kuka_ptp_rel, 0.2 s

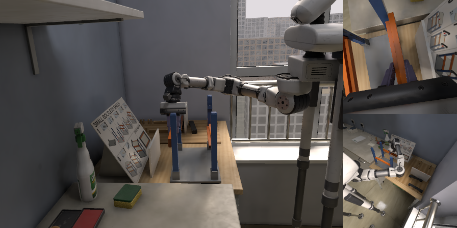R joints 55 91 -77 102 -69 84 -44, 737 52 164, -1 42 -91, 100 4 1, 24. Torso joints 673. Base. Camera 596 1189 579, 12 -95 -28, -99 -11 -5

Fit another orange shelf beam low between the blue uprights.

PTP_REL {A1 1.12, A2 -0.12, A3 0.14, A4 1.97, A5 0.07, A6 -0.22, A7 0.83}
GRIP(14.2)
